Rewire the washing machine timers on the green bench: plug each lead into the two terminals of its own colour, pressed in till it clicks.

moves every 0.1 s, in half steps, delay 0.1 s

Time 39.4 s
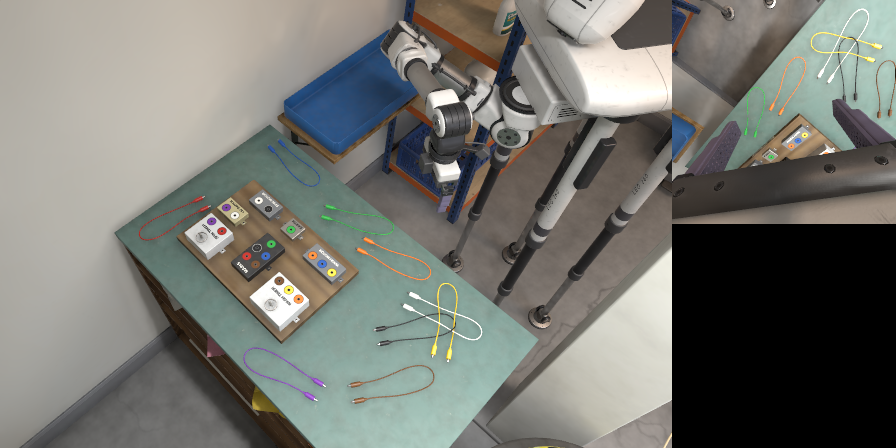C557 R556764449501600500520500402110e540729535

hold
R500494500
R500480500e500482500
R500464500e500464500
R500456500e500456500
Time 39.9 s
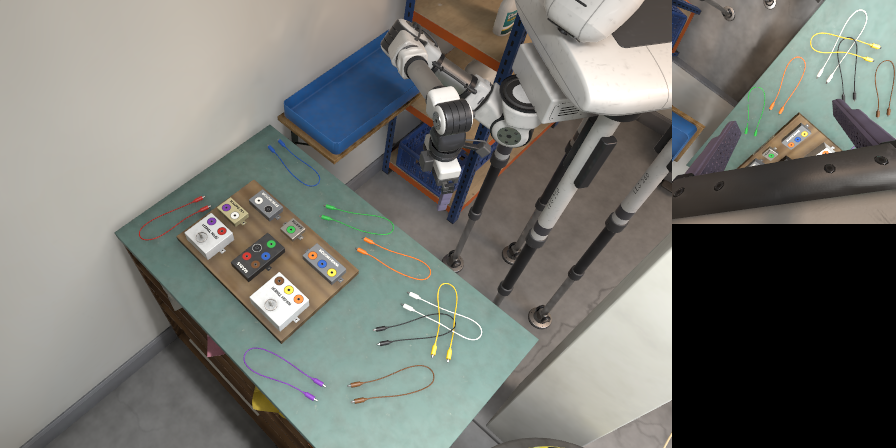C557 R556761449501600500520500402110e540728535

R500460500e500458500
R500470500e498464500
R500486500
hold
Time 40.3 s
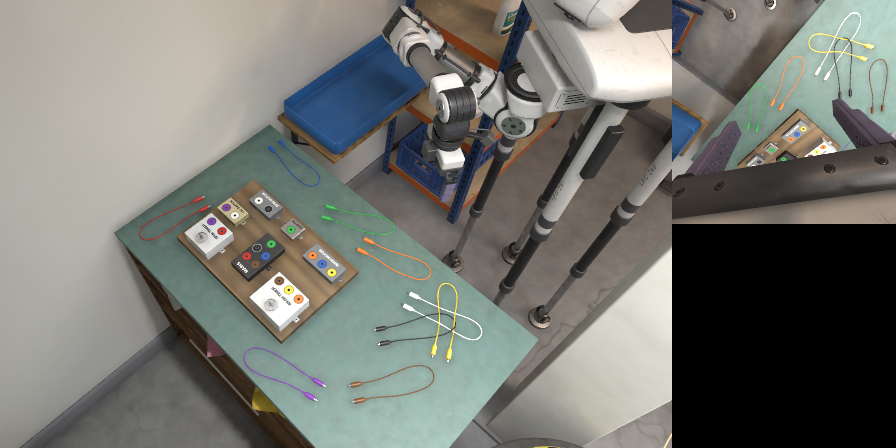C557 R556753449501600500520500402110e540719535

hold
R500498500
hold
R500500500500500500460
R496512506500498502460
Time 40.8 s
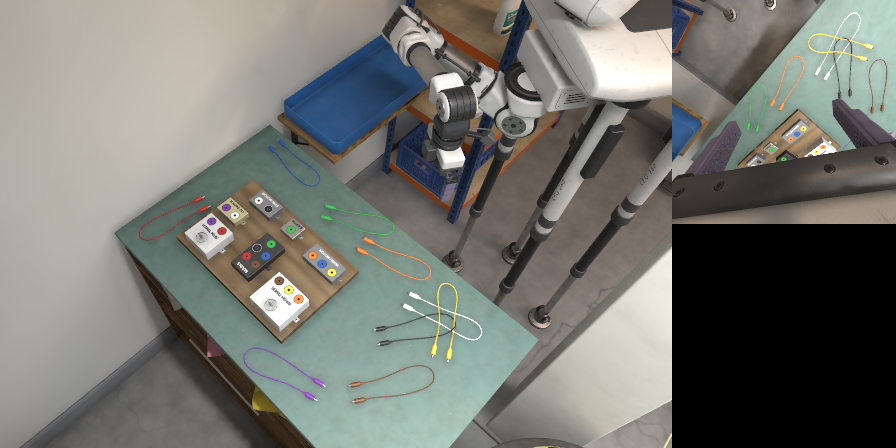C557 R556753449501600500520500402110e540718535

R493526512500494504460
R481546521498488506500
R463562528498484508500
R437572529496480508460
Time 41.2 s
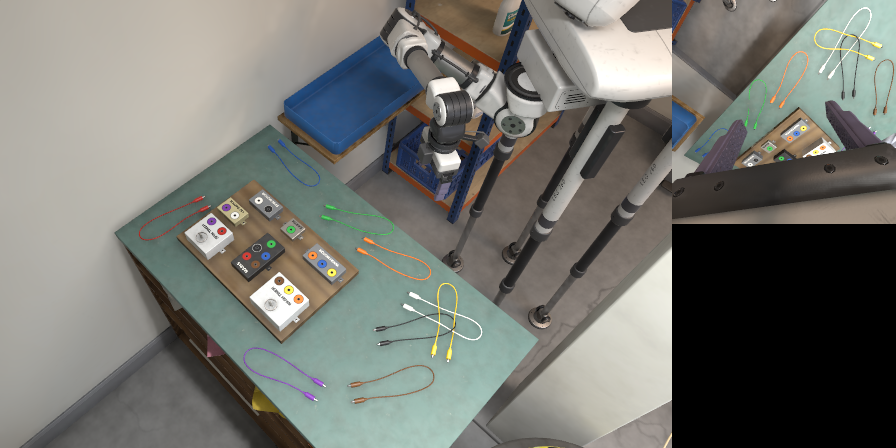C557 R553761452497600499527500404087e539722538

R417576525496476510460
R401572518497476512462e498562540
R390564511495476512500
R382554505494478510500
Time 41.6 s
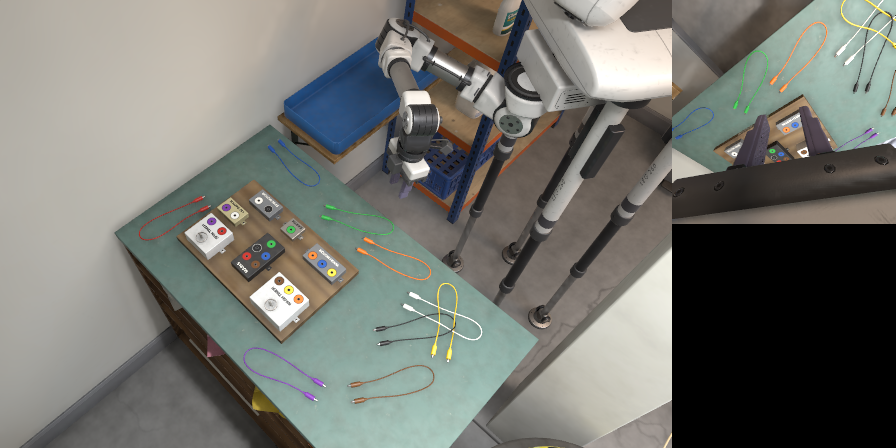C557 R534777457490599495543500410030e538736547

R378550501494478510500
R376544497495478512500
R376540495493478512500
R386534495494480510500
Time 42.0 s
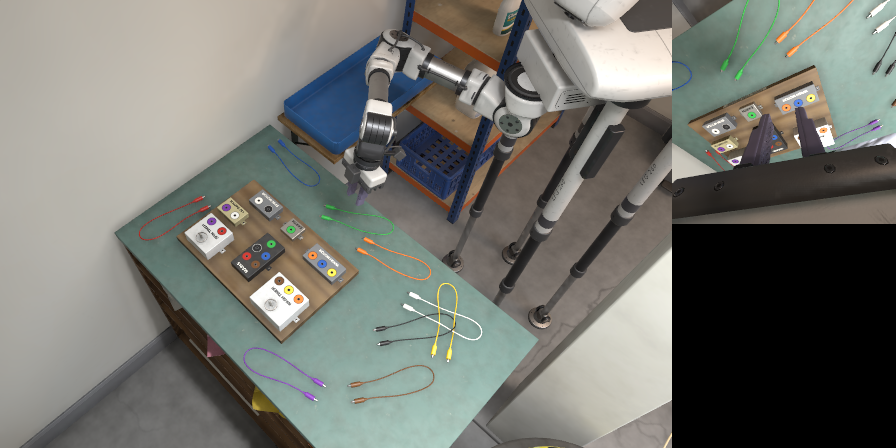C557 R508787458484598489558500418028e537747551

R402528494494484508500
R428520495496488506500
R452512496496492504500
R476504497
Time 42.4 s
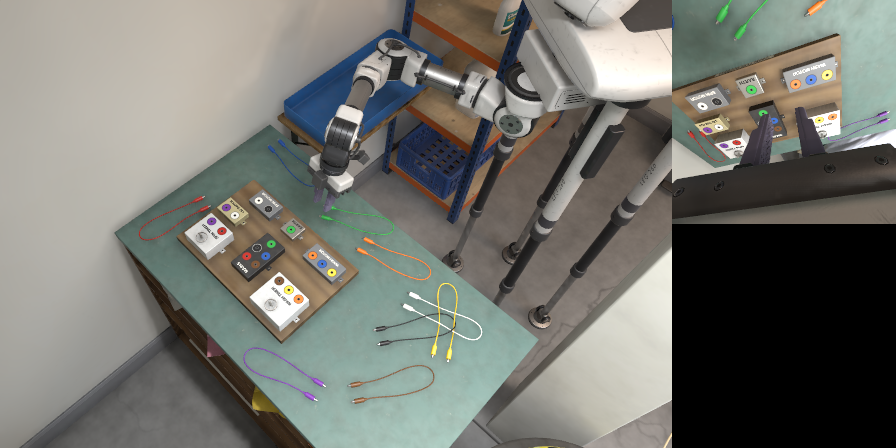C557 R490794457482597484567500425028e535753549

hold
hold
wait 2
R512504505500508500500
R529510515498516502500
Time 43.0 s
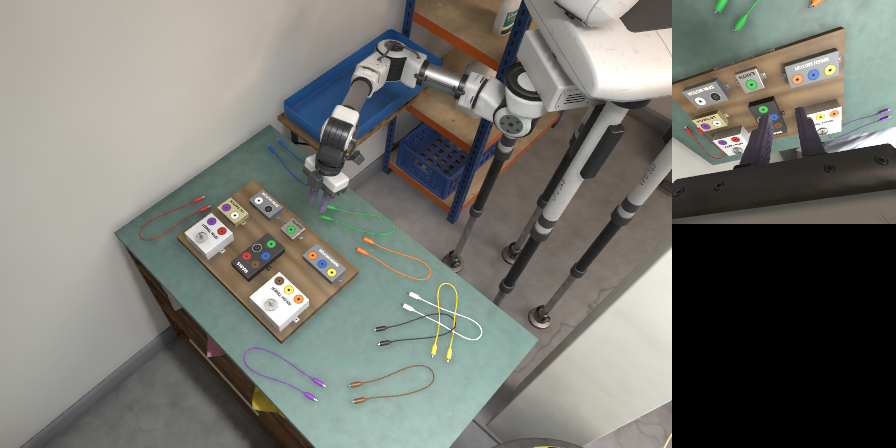C557 R488794457481597483567500426028e535754548

R549520530498528504500
R566532545496542504500
R569548559496556506500e537524563
R557562568496564506500
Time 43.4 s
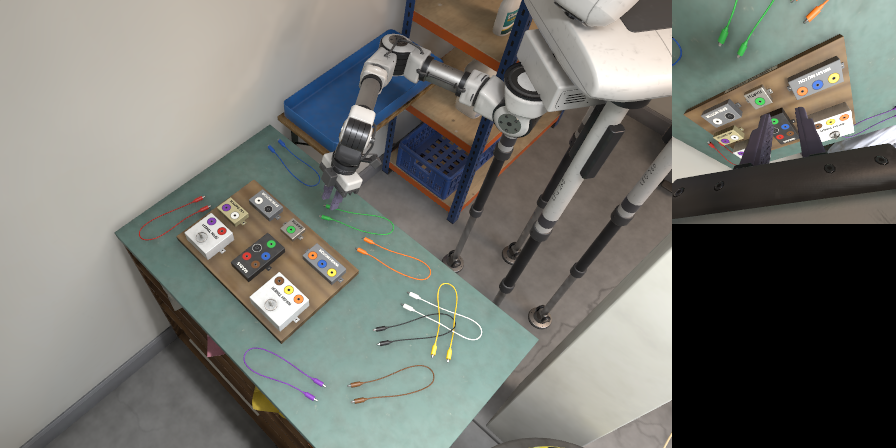C557 R498798463475596486550500413028e539755557

R521570565498568506500
R484576559498568508500
R458582544498562508500
R447588528500554506500e489550482
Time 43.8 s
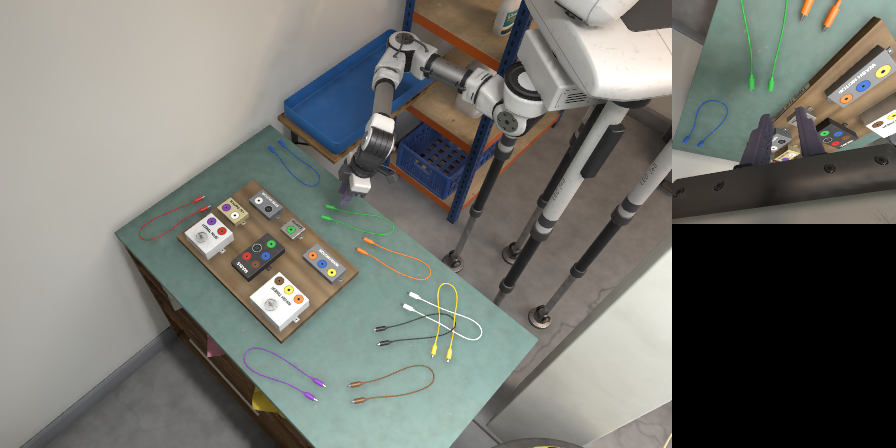C557 R503813477465594499503500400028e545761565

R455588516502542504500
R472584507502530504500
R488564502500518502500
R496542500500508502500
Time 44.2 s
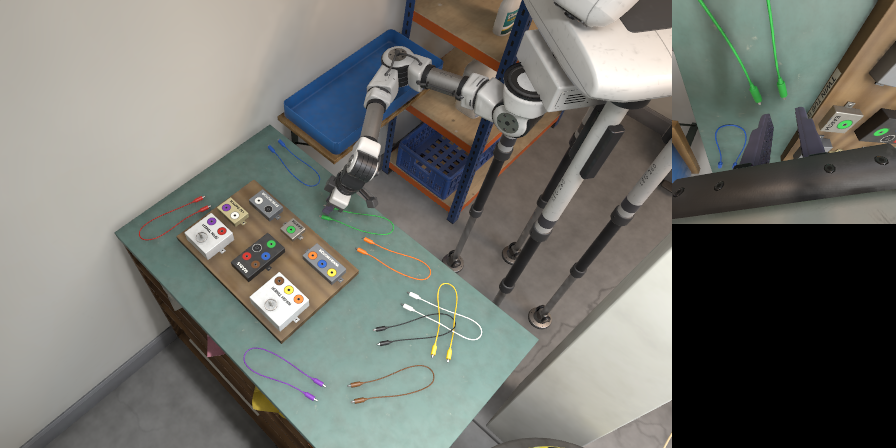C557 R494832481463592512470500404028e543771560

R500520500
R500506498500502500500
hold
R500500500
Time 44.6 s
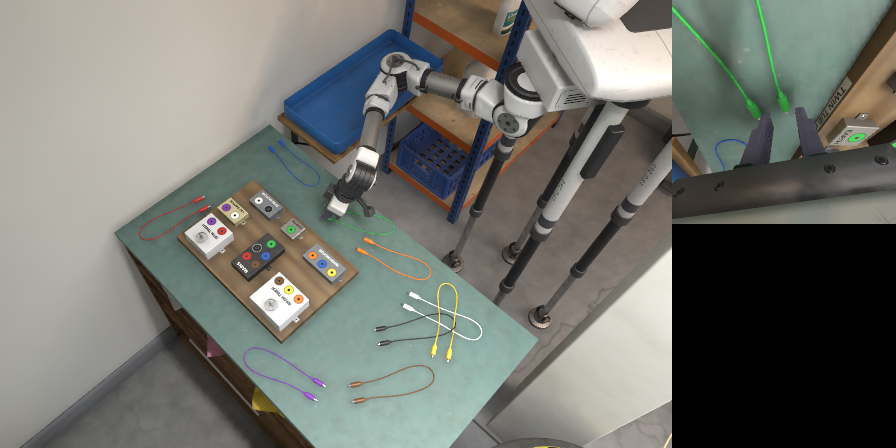C557 R494838481463592513466500406028e542774559

R500500502500498502500
R500504500502498508500
R498506500505498516500
R498508500507498520500
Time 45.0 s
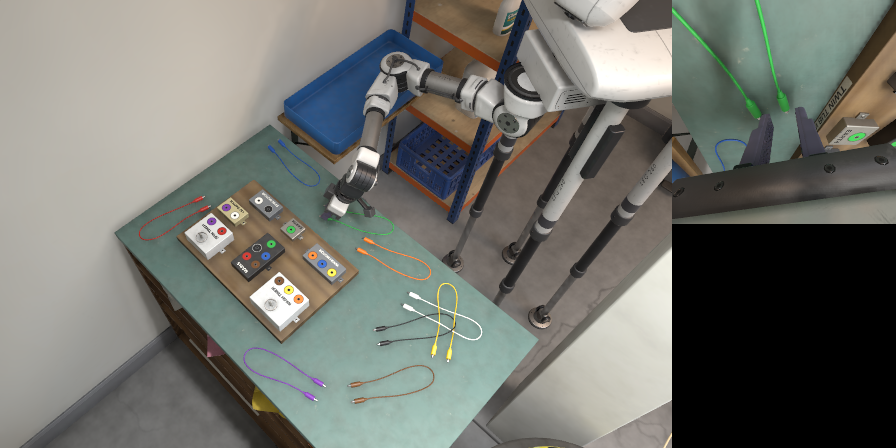C557 R494838481461591514467500406028e542774559

R500508500507498522500
R500506498507498522500e498508494
R500506498507498522500
R500508500507498520500
